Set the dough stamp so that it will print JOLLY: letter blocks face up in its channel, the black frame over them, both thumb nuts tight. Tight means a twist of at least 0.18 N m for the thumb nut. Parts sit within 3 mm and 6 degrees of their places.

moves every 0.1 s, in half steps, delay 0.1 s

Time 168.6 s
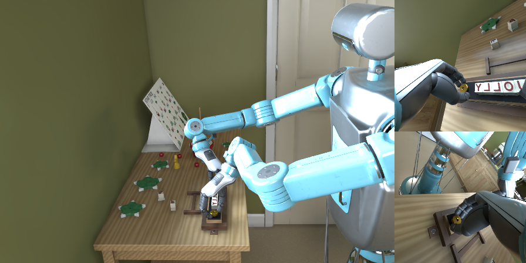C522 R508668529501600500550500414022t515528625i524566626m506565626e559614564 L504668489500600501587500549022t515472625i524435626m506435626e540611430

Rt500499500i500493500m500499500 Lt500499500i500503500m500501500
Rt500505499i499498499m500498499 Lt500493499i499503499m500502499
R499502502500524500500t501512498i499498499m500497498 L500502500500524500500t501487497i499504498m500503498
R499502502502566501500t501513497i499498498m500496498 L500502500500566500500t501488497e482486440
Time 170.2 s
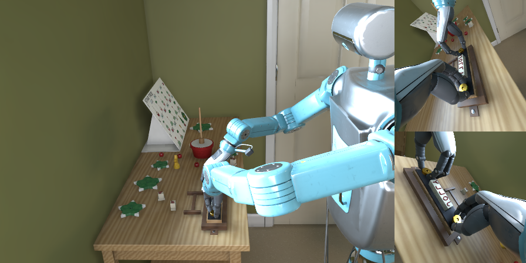C522 R508668529500600499402500481018t514530624i524563625m506563625e588632578 L504668489500600500519500402018t516470624i524437626m506437625e534597404

R500500500500576500500 L500500500500576500500
R500500500502578501500t503513497 L500500500500578500500
R500500500502574501500 L500500500500576500500
R500500500500570500500 L500500500499572502500
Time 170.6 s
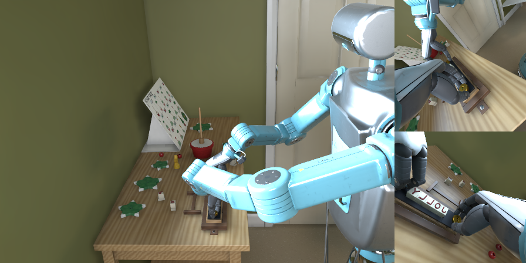C522 R508668529500600499407500536018t515530624i524563625m506563625e584639565 L504668489501600500464500407018t516470624i524437626m506437625e536604417

R498500499500556500500 L502500501499558502500
R500500500503530499500 L502500501500530500500
R500500500
hold
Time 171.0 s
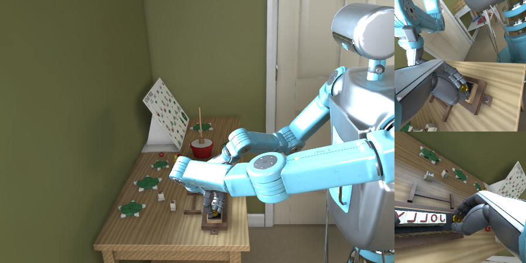C522 R508668529500600500423500564018t515530624i524563625m506563625e581641558 L504668489501600501436501424018t516470624i524437625m506437625e538603429

hold
Rt502507498i499497499m500496498 Lt499493499i499504499m500503499
R500500500500498500500t500501500i500499500m500499500 Lt500499500i500501500m500501500
Rt500499500i500501500m500501500 Lt500501500i500499500m500499500
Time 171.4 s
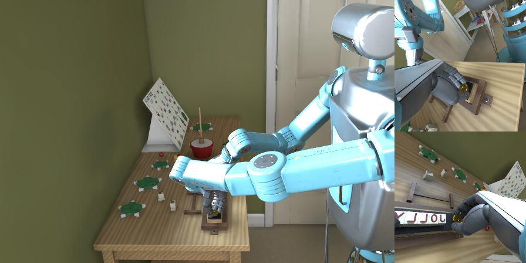C522 R508668529500600500423500564019t515530624i524564625m506564625e581641558 L504668489501600500436501423019t516471624i524437626m506437625e538603429

R500500500500494500500t500499500i500502500m500502500 L498500499499494502500t500501500i500498500m500498500
R500500500500472500500t500498500i500502500m500502500 L498500499499470502500t500502500i500498500m500498500
R500498500500446500500t500498500i500503500m500503500 L498498499500446500500t500502500i500498500m500497500e486502413
R500498500500432500500t500497500i500503500m500503500 L498498499500432500500t500503500i500497500m500496500
